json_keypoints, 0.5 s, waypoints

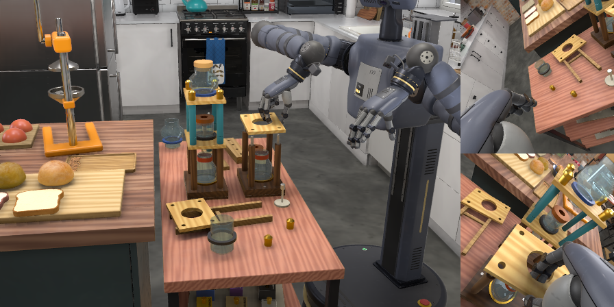R 475 69 213, 0 0 -100, 98 -21 0, 19, tips 15 29 124, 23 63 126, 6 64 125, -10 43 56, -22 42 51. L 367 410 257, 0 0 -100, -100 0 0, 96, tips 15 12 123, 21 -106 124, 4 -106 125, -13 -107 122, -28 -104 102. Base. Camera 1113 1462 699, -31 -88 -36, -94 33 0
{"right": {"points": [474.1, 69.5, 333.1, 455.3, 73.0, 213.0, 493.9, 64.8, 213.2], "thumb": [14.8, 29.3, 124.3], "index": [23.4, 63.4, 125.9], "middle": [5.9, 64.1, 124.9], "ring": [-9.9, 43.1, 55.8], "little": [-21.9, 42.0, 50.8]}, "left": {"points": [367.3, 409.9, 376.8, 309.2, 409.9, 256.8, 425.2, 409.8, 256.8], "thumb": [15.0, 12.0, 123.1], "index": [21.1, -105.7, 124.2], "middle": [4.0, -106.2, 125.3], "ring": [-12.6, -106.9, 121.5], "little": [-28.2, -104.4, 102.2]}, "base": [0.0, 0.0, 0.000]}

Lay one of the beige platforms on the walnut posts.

{"right": {"points": [471.5, 66.3, 319.8, 463.6, 71.6, 199.5, 488.1, 66.4, 200.3], "thumb": [17.0, 51.8, 116.6], "index": [21.6, 50.4, 121.8], "middle": [5.5, 55.3, 121.4], "ring": [-10.0, 43.4, 55.7], "little": [-21.6, 42.0, 50.7]}, "left": {"points": [367.2, 409.8, 376.8, 309.2, 409.8, 256.8, 425.2, 409.7, 256.8]}, "base": [0.2, 0.0, 0.000]}
